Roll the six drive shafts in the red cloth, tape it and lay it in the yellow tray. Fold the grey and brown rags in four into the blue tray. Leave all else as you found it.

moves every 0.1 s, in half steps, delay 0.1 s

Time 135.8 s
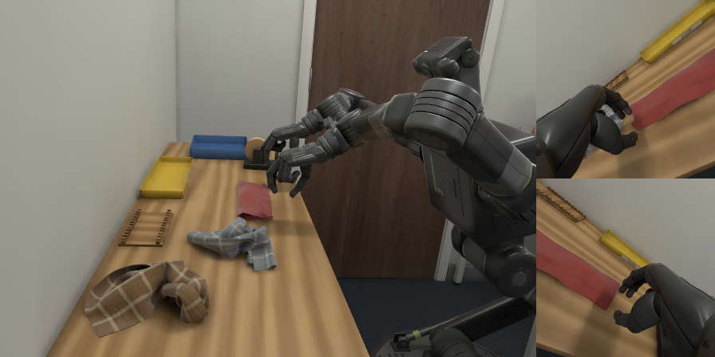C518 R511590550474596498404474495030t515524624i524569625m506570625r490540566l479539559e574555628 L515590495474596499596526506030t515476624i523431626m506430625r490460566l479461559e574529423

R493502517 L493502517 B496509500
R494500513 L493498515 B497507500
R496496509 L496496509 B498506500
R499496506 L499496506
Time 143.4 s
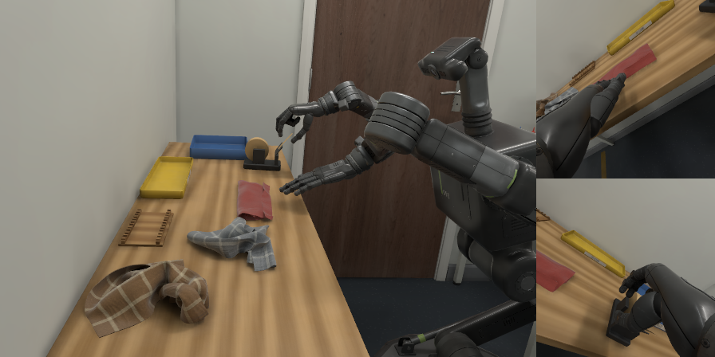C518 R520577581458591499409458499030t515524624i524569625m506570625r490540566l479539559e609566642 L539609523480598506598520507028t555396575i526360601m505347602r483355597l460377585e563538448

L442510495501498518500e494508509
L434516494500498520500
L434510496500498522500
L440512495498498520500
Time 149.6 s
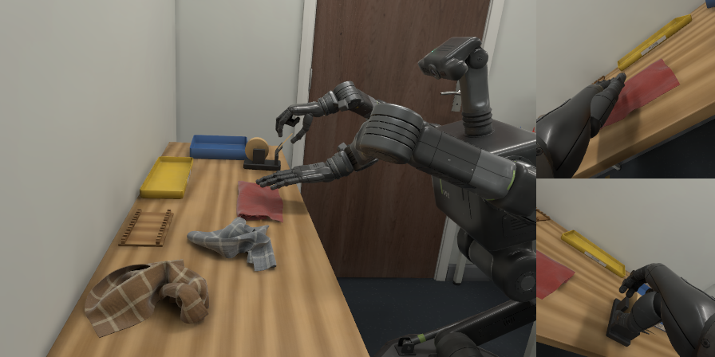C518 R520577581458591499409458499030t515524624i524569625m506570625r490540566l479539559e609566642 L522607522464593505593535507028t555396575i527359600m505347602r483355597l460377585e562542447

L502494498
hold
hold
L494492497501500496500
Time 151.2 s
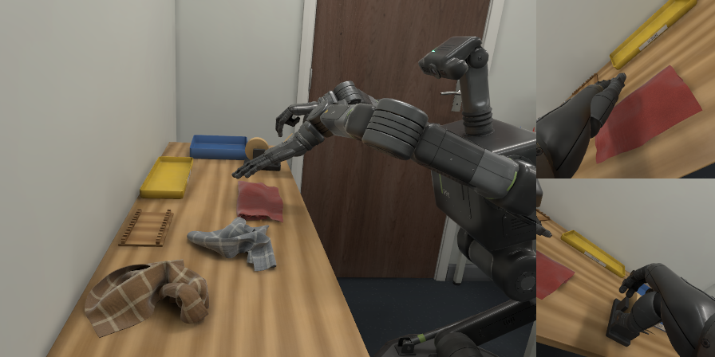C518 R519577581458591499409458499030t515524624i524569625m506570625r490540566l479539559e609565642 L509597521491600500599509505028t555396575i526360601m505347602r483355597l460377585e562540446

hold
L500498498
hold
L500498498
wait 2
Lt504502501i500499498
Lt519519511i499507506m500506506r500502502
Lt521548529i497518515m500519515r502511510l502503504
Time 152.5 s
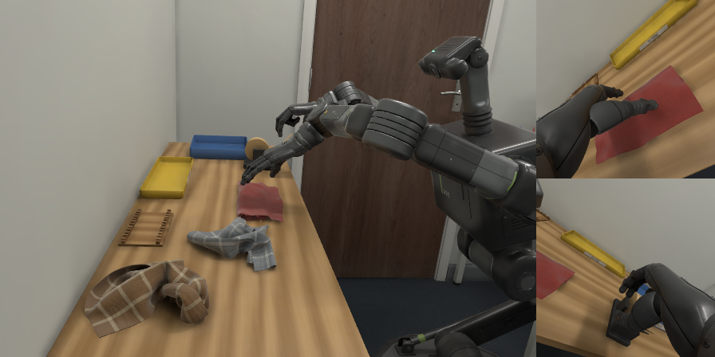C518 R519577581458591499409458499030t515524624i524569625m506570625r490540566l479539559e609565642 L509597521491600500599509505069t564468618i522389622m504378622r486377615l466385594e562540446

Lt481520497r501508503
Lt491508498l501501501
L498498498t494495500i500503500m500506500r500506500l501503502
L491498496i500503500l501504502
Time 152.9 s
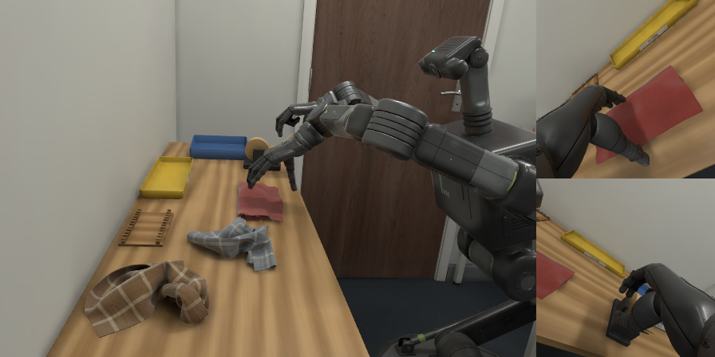C518 R519577581458591499409458499030t515524624i524569625m506570625r490540566l479539559e609565642 L509597521491600500599509505096t520511623i521398625m504393626r488393622l471397603e562540446

L476498496501500496500i500501500l501503502
L462498495499500494500m500504500r500504500l500503501
L454498496499500492500m500504500r500504500l500501500
L452498495501500492500i500495498
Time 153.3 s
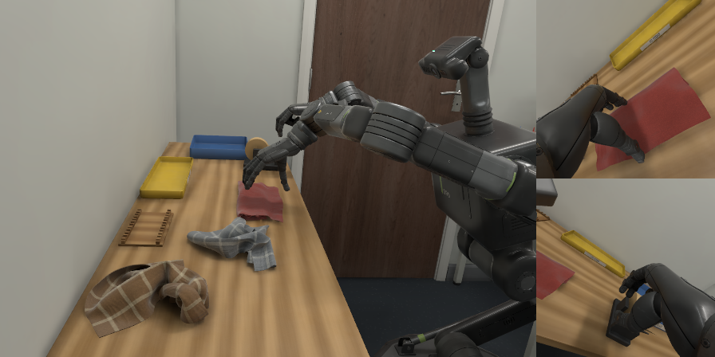C518 R520577581458591499409458499030t515524624i524569625m506570625r490540566l479539559e609565642 L504597520494600500600506505087t515504624i521405627m504399625r487399622l472401605e562542447

L458496494501500494500t500496501i500496499m500501500l500500501
L470496495501500496500t500503499i500493498m500501500
L484496497500500498500t500501499i501497498
Li501498499l500499500
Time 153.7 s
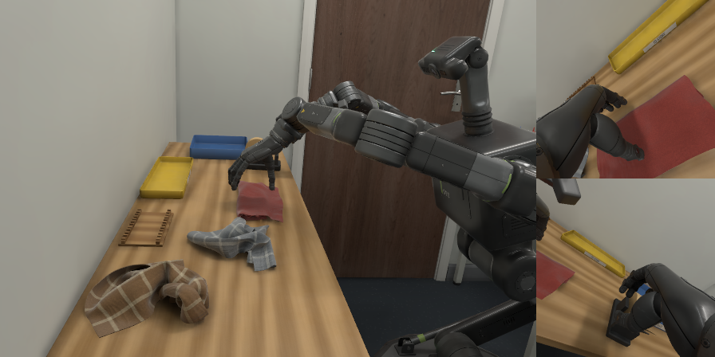C518 R519577581458591499409458499030t515524624i524569625m506570625r490540566l479539559e609565642 L496597519499600500600501505084t515502625i520403627m504402625r487402622l472401605e560546450

Li500498499l500500501
L502498498
Li500496498
L502502498t500495501i500494498m500501500
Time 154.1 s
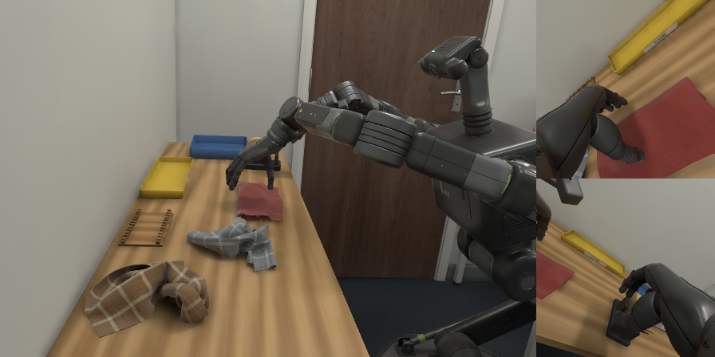C518 R520577581458591499409458499030t515524624i524569625m506570625r490540566l479539559e609565642 L495597519499600500600501505085t515503624i521405627m504403625r487402622l472402606e560546451

L502510500t500484502i500499500m500504500e498502510
L502520502t500501500i500496498m499500500e497512508
L502526502500498498500m500499500e493528507
L504530501e489538504
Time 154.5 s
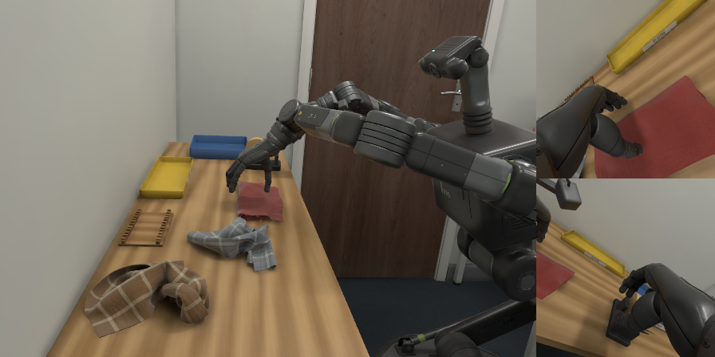C518 R519576581458591499409458499030t515524624i524569625m506570625r490540566l479539559e609565642 L495599520499600500600501505075t515494626i520404627m504405625r487402622l472402605e560547451

L502524500m500499500e493526503
L502518500
L502508500
Lt500493501i501495499m500502500
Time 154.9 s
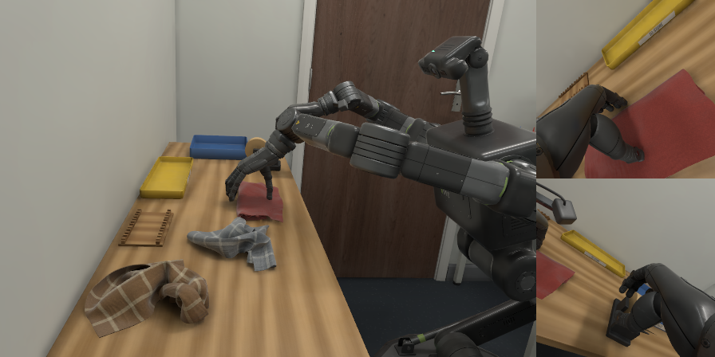C518 R519577581458591499409458499030t515524624i524569625m506570625r490540566l479539559e609565642 L495605520500600500600500506084t515503624i520405627m504403625r487402622l472402605e559552451

L502500498t501485502i500499500m500504500
Lt501481501i500502500m500505500r500503500l500502501
Lt500506499i500499499m500498500r501500500l500499500
Lt500513498i500496498r500499500l500499500
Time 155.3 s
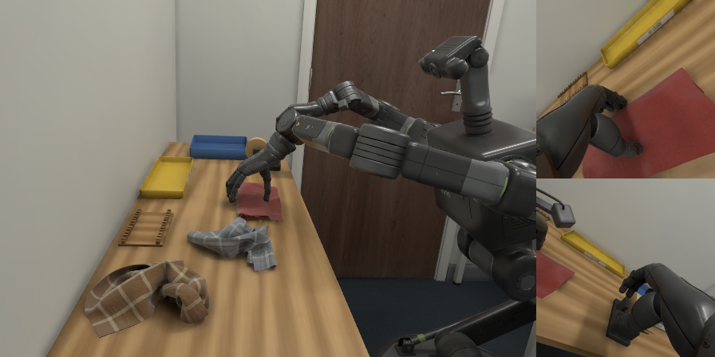C518 R520577581458591499409458499030t515524624i524569625m506570625r490540566l479539559e609565642 L495606520500600500600500506072t515492626i521404627m504406625r487403622l472403606e558553452

Lt500517498i500497499l500499500
Lt500506499i500500499
Lt500495500i500503500m500504500r500504500l500502501
Li500504500r500505500l500504502
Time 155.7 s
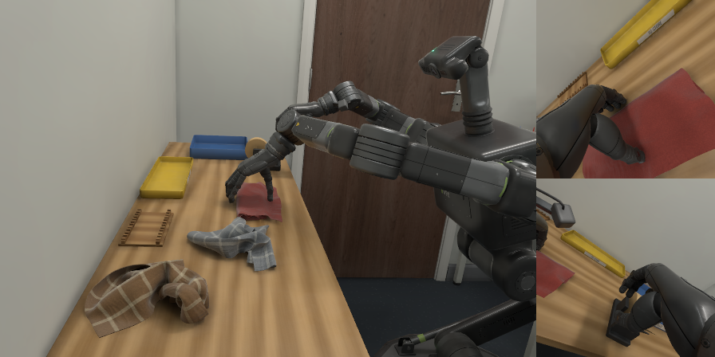C518 R519577581458591499409458499030t515524624i524569625m506570625r490540566l479539559e609565642 L495606520500600500600500506088t515506624i521402626m504403625r487402622l472402606e558553452

Lt500494500i500504500m500505500r500505500
Lt500495500i500504500m500505500r500505500l501504502
Lt500495500i500504500m500505500r500505500l501504502
Lt500494500i500504500m500505500r500505500l500504501
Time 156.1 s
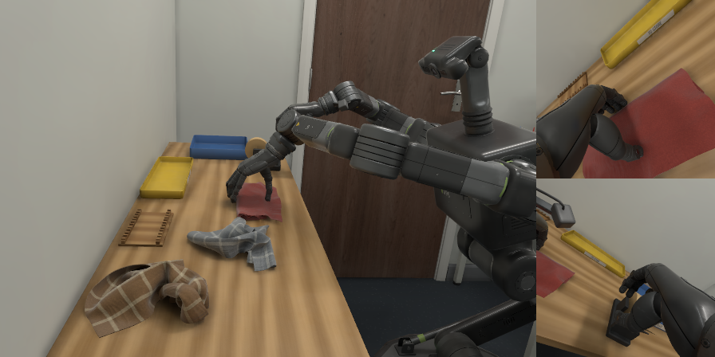C518 R519577581458591499409458499030t515524624i524569625m506570625r490540566l479539559e609565642 L495606520500600500600500506075t515498624i521407626m504408625r488408622l472406607e558553452

Lt500495500i500504500m500505500r500505500l500504501
Lt500495500i500504500m500505500r500505500l500504500
Lt500495500i500504500m500505500r500505500
Lt500495500i501504500m500505500r500505500
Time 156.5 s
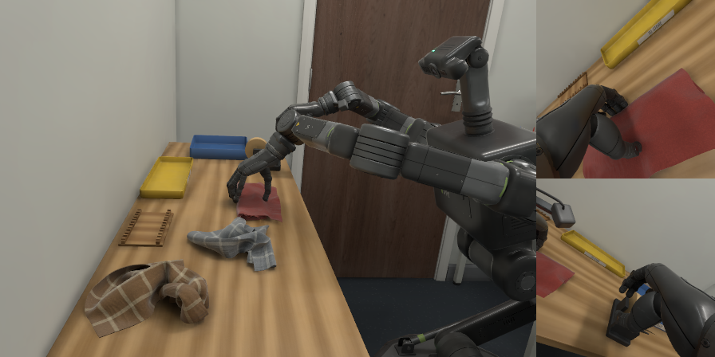C518 R519577581458591499409458499030t515524624i524569625m506570625r490540566l479539559e609565642 L495606520500600500600500506064t515492624i520411626m504414626r488414622l473415610e558553452

Li501504500m500505500r500505500
Lt500495500i500505500m500505500r500505500
Lm500505500r500505500l499497498
Lt500499500i500505500m500506499r500505500l499492498
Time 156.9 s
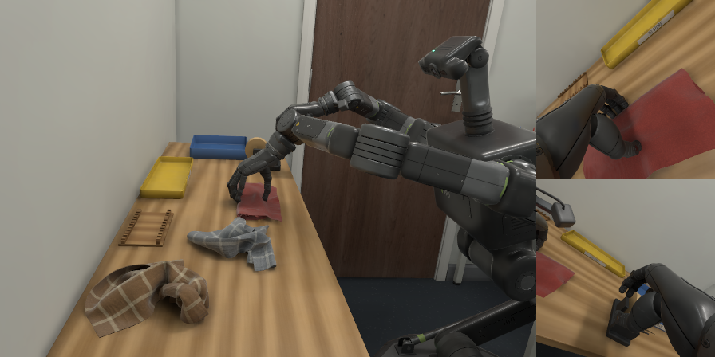C518 R520577581458591499409458499030t515524624i524569625m506570625r490540566l479539559e609565642 L495606520500600500600500506061t515491624i521413625m504417626r488420622l474417611e558552451

Li500505500r500505500
Lt500499500m500506499r500505500
Lt500499500i500505500r500505500
Li500505500m500505500r500505500
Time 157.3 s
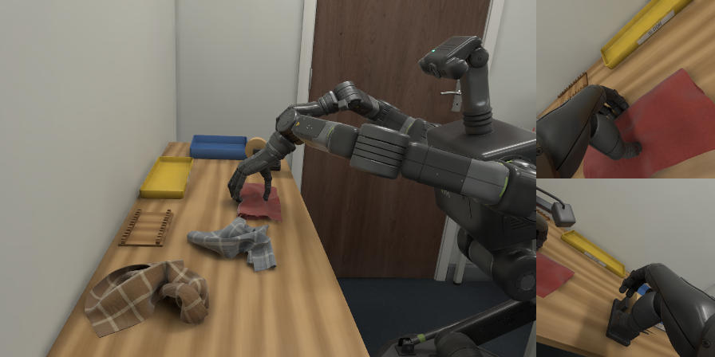C518 R519577581458591499409458499030t515524624i524569625m506570625r490540566l479539559e609565642 L495606520500600500600500506060t515493624i521416625m504420625r488425622l473410609e558552452

Li500505500m500505500r500506500
Lt500498500i500505500m500505500r500506500
Li500505500m500505500r500506499
Li500505500m500505500r500507499
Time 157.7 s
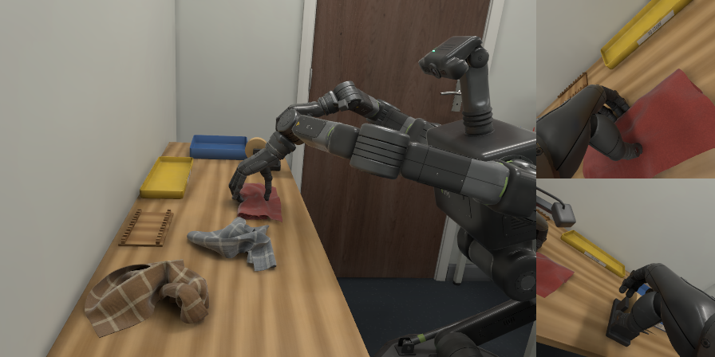C518 R520577581458591499409458499030t515524624i524569625m506570625r490540566l479539559e609565642 L495605520500600500600500506057t516495624i521421626m504424625r487429622l473409609e558552452

Li500505500m500506500r500507499
Lt499497501i500506500m500506500
Li500506500m500506500r500506500
Lt499497500i500506499m500506499r500506500
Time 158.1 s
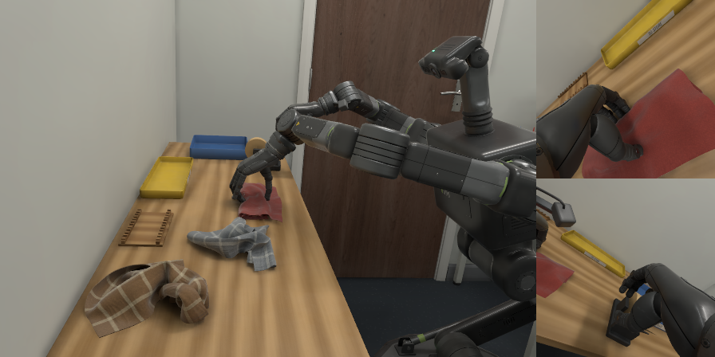C518 R519577581458591499409458499030t515524624i524569625m506570625r490540566l479539559e609565642 L495605520500600500600500506057t516498624i521425626m504427626r487433622l473409609e558552452

Lt499498500i500507499m500507499r500506499
Lt499498500i500507499m500507499r500508499
Li500505500
Li500505500m500506499r500507499
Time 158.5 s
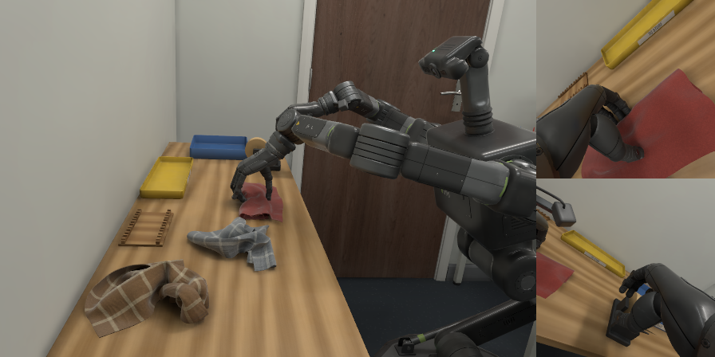C518 R519577581458591499409458499030t515524624i524569625m506570625r490540566l479539559e609565642 L494605520500600500600500506055t516501624i521430625m504432626r487437622l472409609e558552452

Lt499497501i500506500m500506500r501502499
Lt499497500i500507499m500506499
Lt499497500i500508499m500507499
Lt499497500i500508499m500502499
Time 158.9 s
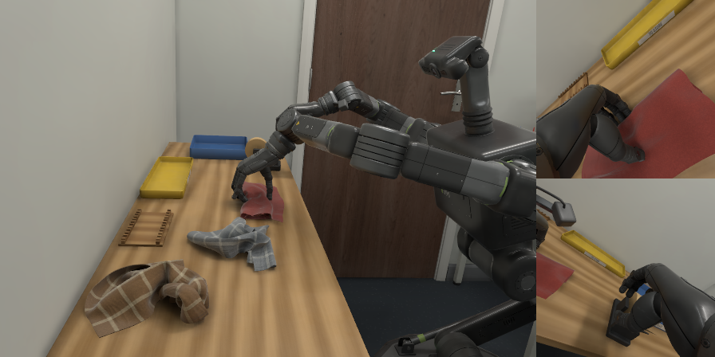C518 R519577581458591499409458499030t515524624i524569625m506570625r490540566l479539559e609565642 L494605520500600500600500506055t516504624i521433626m504435626r488439622l472409609e558552452

Lt499493501i500504499m500503499
Lt499489501i500506498m500504498r500501500
hold
hold
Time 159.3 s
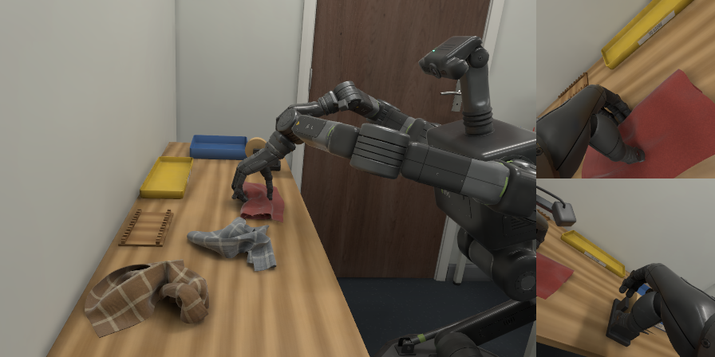C518 R520577581458591499409458499030t515524624i524569625m506570625r490540566l479539559e609565642 L494605520500600500600500506055t516504624i521433626m504435626r488440622l472409609e558552452

L502500498
L502498498r500502499
L502496498
L502496498
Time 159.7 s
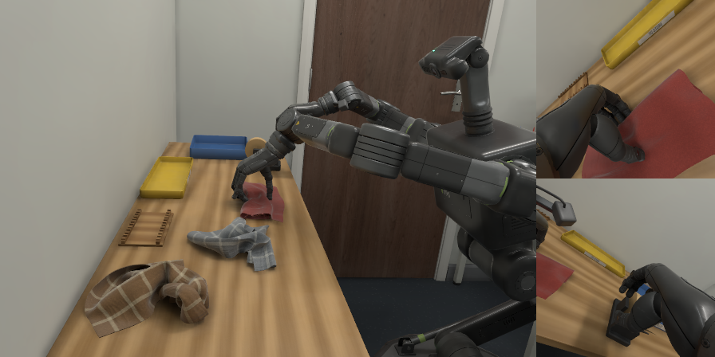C518 R520577581458591499409458499030t515524624i524569625m506570625r490540566l479539559e609565642 L495605520500600500600500506054t516503624i521434626m504435625r488440622l472409609e558552452

hold
L502498498
hold
hold
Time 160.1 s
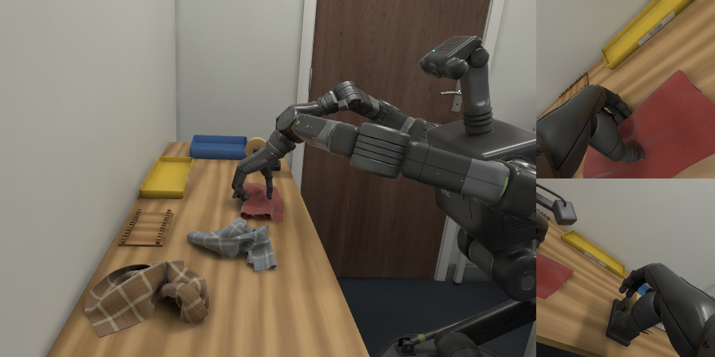C518 R520577581458591499409458499030t515524624i524569625m506570625r490540566l479539559e609565642 L495605520501600500600499506052t516502624i521435625m504436625r488441621l472409609e559552452

hold
hold
L502498498
L502496498
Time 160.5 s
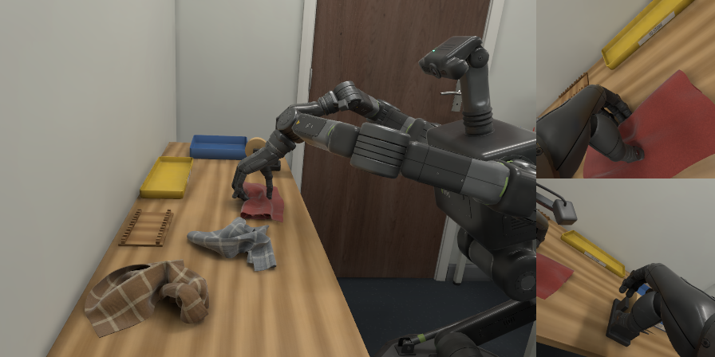C518 R520577581458591499409458499030t515524624i524569625m506570625r490540566l479539559e609565642 L495605520501600500600499506052t515502624i521435625m504436625r488441621l472409609e559552452

L502494498
L502494498t500490501i500505499m500504499
Lt500489501i500506499m500505499
Lt500488501i500506499
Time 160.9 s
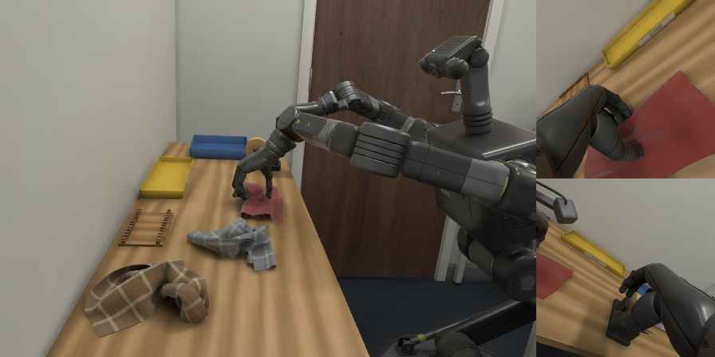C518 R519577581458591499409458499030t515524624i524569625m506570625r490540566l479539559e609565642 L495604520501600500600499506048t515499624i521437625m504437625r488441621l472409609e559552452

Lt500487501i500506499m501505499l500501500
Lt500486500i500506498
Lt500486500i499507498m501505498
Lt500486500m500505498l500502500
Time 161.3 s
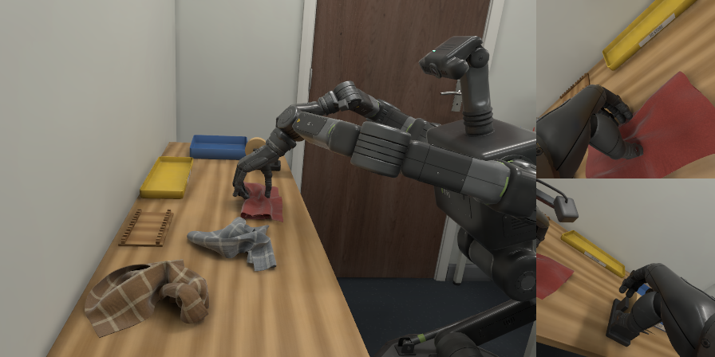C518 R520577581458591499409458499030t515524624i524569625m506570625r490540566l479539559e609565642 L495603520500600500600500506042t516496625i521439625m504438625r488441621l472411609e559552452

Lt500486499i499506498m500506498
Lt500486499i500507498m500506499
Lt500486499i500507498m500506499l500501500
Lt500485499i500509499m500508499l500501500
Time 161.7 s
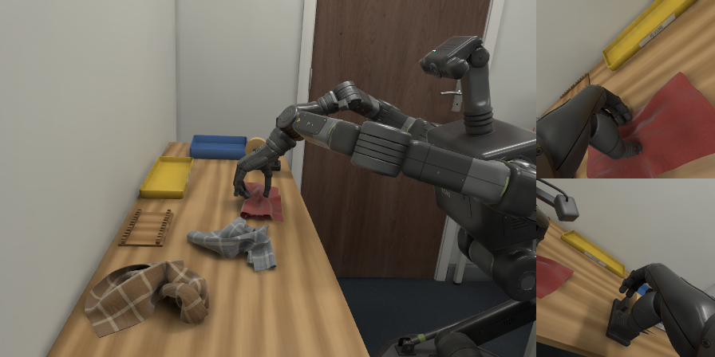C518 R520577581458591499409458499030t515524624i524569625m506570625r490540566l479539559e609565642 L495603520501600500600499506035t516492625i520442624m504441624r488441621l472413609e559551452

Lt500485499i500508499m500508499l500501500
Lt500484499i500508499m501508499l500501500
Lt500484498i500509498m501509498l500501500
L502508498t500485498i499509498m501509498l500501500
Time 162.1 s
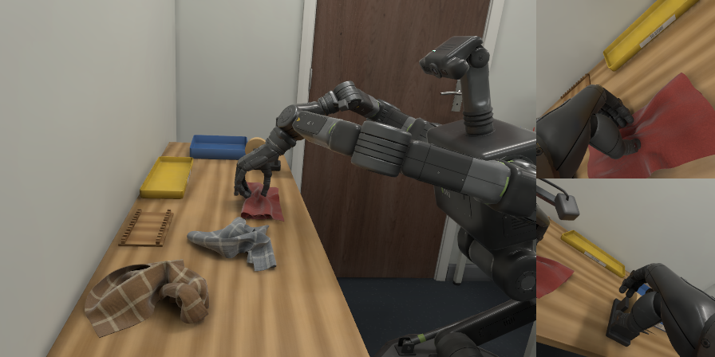C518 R520577581458591499409458499030t515524624i524569625m506570625r490540566l479539559e609565642 L495602520500600500600500506025t516487624i521448624m504446625r488441621l472414609e559551452

Lt500488498i499508498m500509498l500501500
Lt501492499i499506499l500501500
Lt501493499i500505498l500501500
Lt501492498l500501500
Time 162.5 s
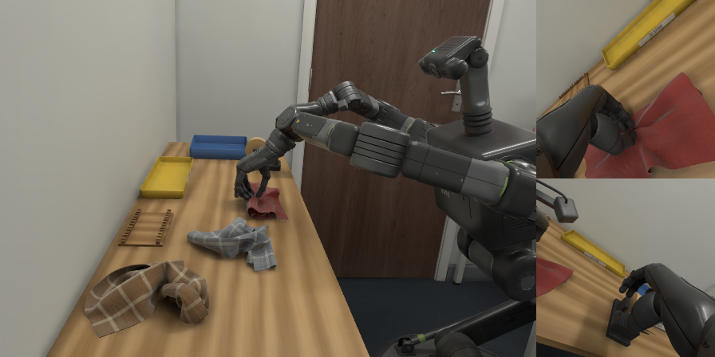C518 R519577581458591499409458499030t515524624i524569625m506570625r490540566l479539559e609565642 L495604520501600500600499506003t515474623i520456623m504455624r488441621l472416609e559552452

Ll500501500
Lt500493499l500501500
hold
Ll500501500
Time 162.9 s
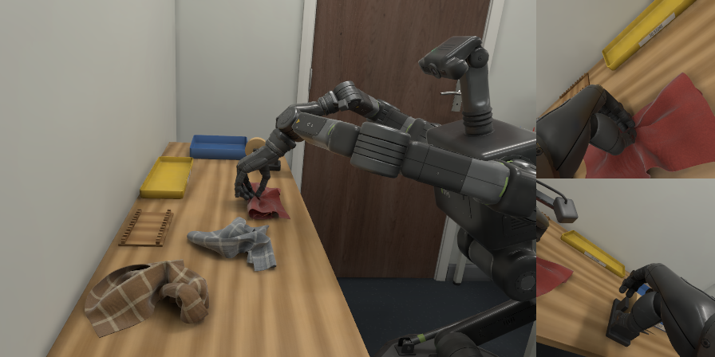C518 R519577581458591499409458499030t515524624i524569625m506570625r490540566l479539559e609565642 L495604520500600500600500506000t516472623i521457623m504455624r488441621l472417609e559552452

L504498499t500493498
Ll500501500
L504496499
L506494499l500501500
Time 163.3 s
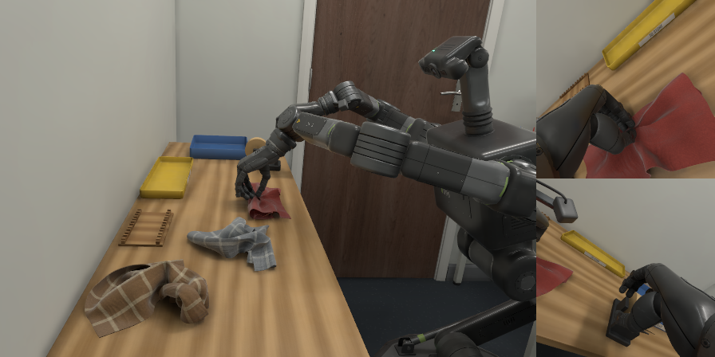C518 R519577581458591499409458499030t515524624i524569625m506570625r490540566l479539559e609565642 L495604520500600500600500506000t516471623i521457623m504455624r488441621l472418609e559552451

L506494499
Ll500501500
L505496497
Ll500501500
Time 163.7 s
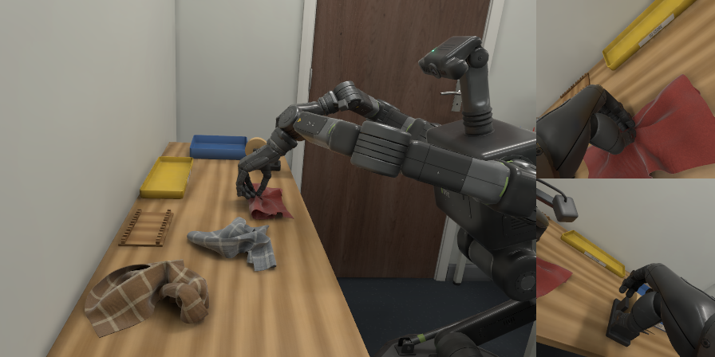C518 R519577581458591499409458499030t515524624i524569625m506570625r490540566l479539559e609565642 L495603520500600500600500506000t516470623i521457623m504455624r488441621l472419609e559551451

L502496498
Ll501501500
Ll501501500
hold
Lt501493498i499504498l500501500
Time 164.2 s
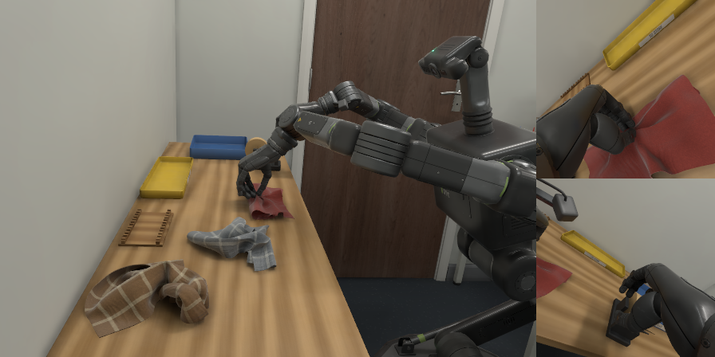C518 R519577581458591499409458499030t515524624i524569625m506570625r490540566l479539559e609565642 L496603520500600500600500506000t516470623i521457623m504455624r488441621l473420609e559551451

Lt502483495i499509496m501505498r500502500l500502500
L502496498t503474490i498514493m501507496r500503499
L502492498t503474490m501507496l500502500
L502490498t503474489i499514492r500503499l500502500
L502490498t503474489l500502500
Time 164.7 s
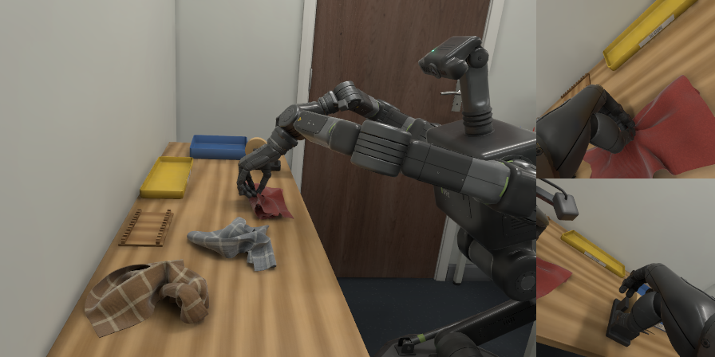C518 R519577581458591499409458499030t515524624i524569625m506570625r490540566l479539559e609565642 L496602520500600500600500506000t515467622i520456623m504458623r488444620l473423609e559551451

L502490498r500501500l500502500
L502490498r500501500l500502500
L502490498l500502500
L502490498t504475489l500502500
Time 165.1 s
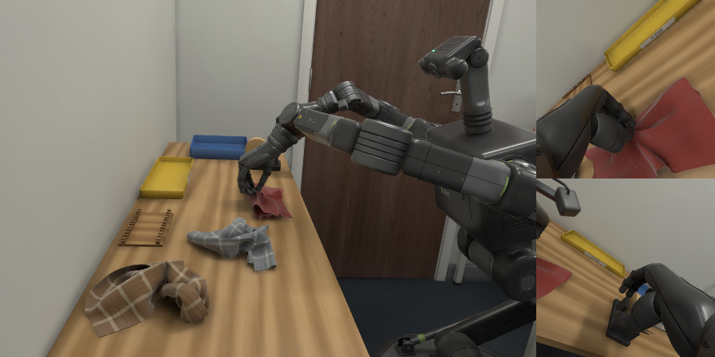C518 R519577581458591499409458499030t515524624i524569625m506570625r490540566l479539559e609565642 L496601520500600500600500506000t515466622i521456624m504458623r488445620l473425609e559550451

L502492498r500501500l500502500
L502494498l500502500
Lr500501500l500502500
Lr500501500l500502500
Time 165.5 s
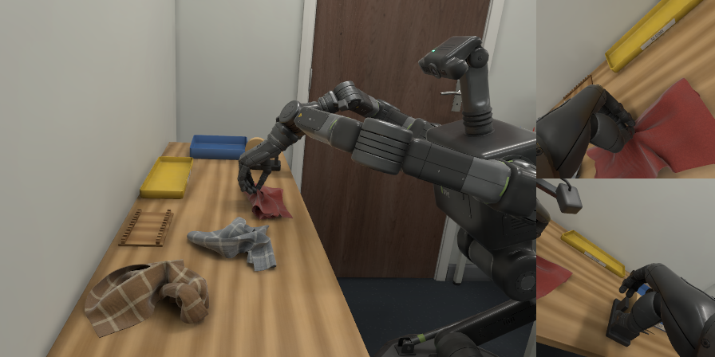C518 R519577581458591499409458499030t515524624i524569625m506570625r490540566l479539559e609565642 L496600520500600500600500506000t515466622i521455624m504458623r488446620l472427609e559550451

Ll500502500
Lr500502500l500502500
Ll500502500
hold
Lr501502500l500502500
L504496499
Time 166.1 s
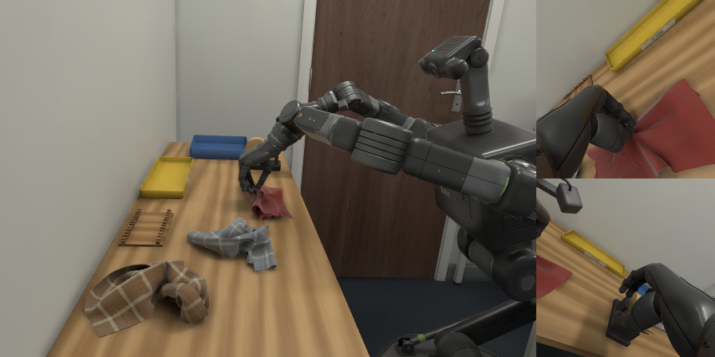C518 R519577581458591499409458499030t515524624i524569625m506570625r490540566l479539559e609565642 L496600520500600500600500506000t515465622i521455624m504457623r488448620l472430609e559550451

Ll501502500
Lr500502499l501502500
hold
Ll500502500
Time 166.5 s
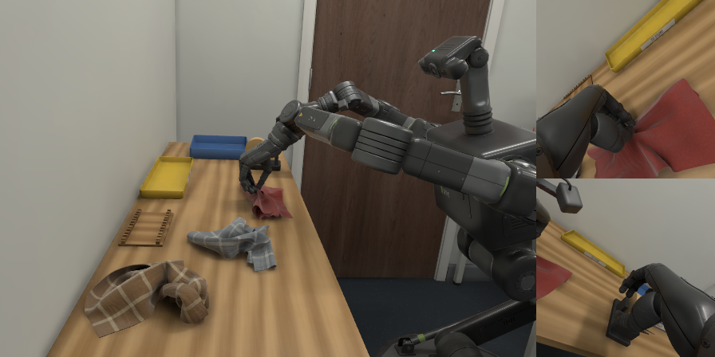C518 R519577581458591499409458499030t515524624i524569625m506570625r490540566l479539559e609565642 L496599520500600500600500506000t515465622i521455624m504457623r488450620l473433609e559550451

L502498498
L502502498
L502506498l500502500
L504512499
L504512499
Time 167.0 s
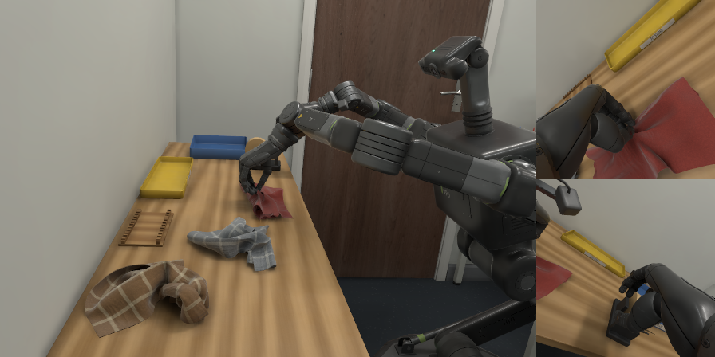C518 R519577581458591499409458499030t515524624i524569625m506570625r490540566l479539559e609565642 L496601520500600500600500506000t515465622i521455624m504458623r488450620l472435609e559550451

L504510499l500502500
L502506498
L502504498
Ll500502500
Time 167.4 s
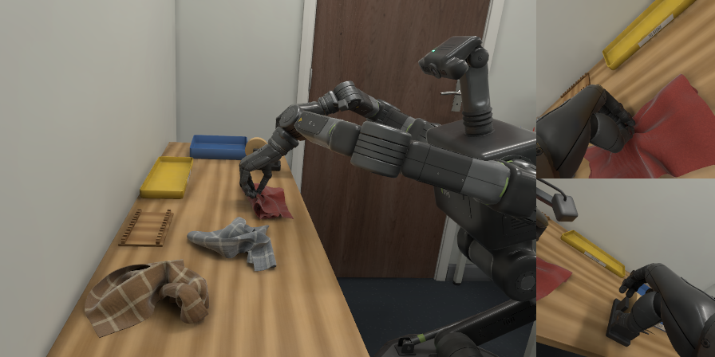C518 R520577581458591499409458499030t515524624i524569625m506570625r490540566l479539559e609565642 L496603520500600500600500506000t515465622i521455624m504458623r488450620l472437609e559551451

hold
hold
Ll501502500
Lt503477491i497515492m501504497r500500501l500501500
L506496499t502488496i499502498m500495500r499492501l500495500
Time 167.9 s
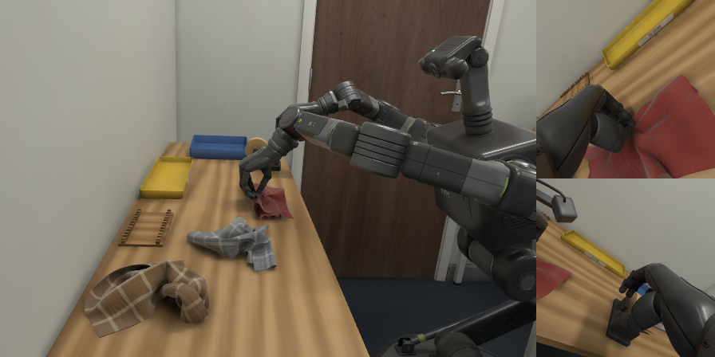C518 R519577581458591499409458499030t515524624i524569625m506570625r490540566l479539559e609565642 L496603520500600500600500506000t515465622i521455624m504458623r488450620l472439609e559552451

L509498498t501507501i501480503m499479503r499486502l500490501
L509498498t500517503i501473502m499472504r499475502l499485500
L507498497t501521503i499472500m500474502r500482500l500487500
L506496499t500513502i499483499m502485500r501488499
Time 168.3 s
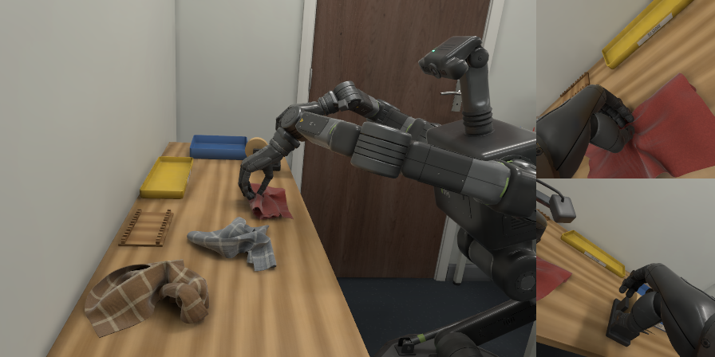C518 R519577581458591499409458499030t515524624i524569625m506570625r490540566l479539559e609565642 L497603520500600500600500506014t515469623i522440626m502440626r487436622l472430610e559551450

L508496499i499494499
L510498500r500499500
L509498498
L509498498e502494500
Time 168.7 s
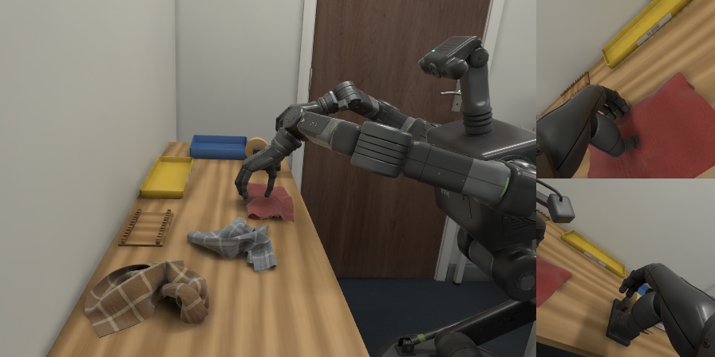C518 R519577581458591499409458499030t515524624i524569625m506570625r490540566l479539559e609565642 L498603521500600500600500506043t515482625i521424625m504425626r488424621l472422609e559551450

L509498498
L508498499
L508498499
L508498499
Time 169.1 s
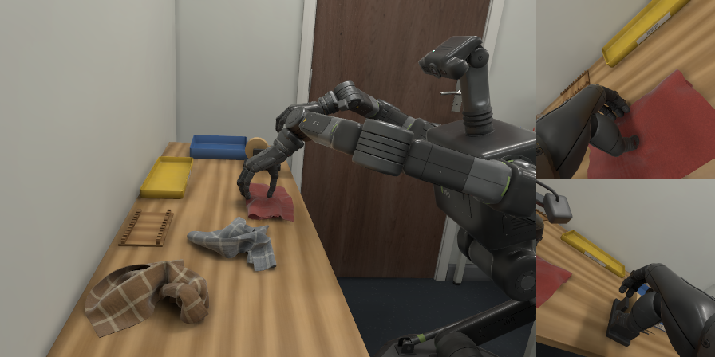C518 R520577581458591499409458499030t515524624i524569625m506570625r490540566l479539559e609565642 L500603521500600500600500506042t515482625i521424625m504425626r487424622l472422609e559550450

L508498499
L508498499
hold
L504498499
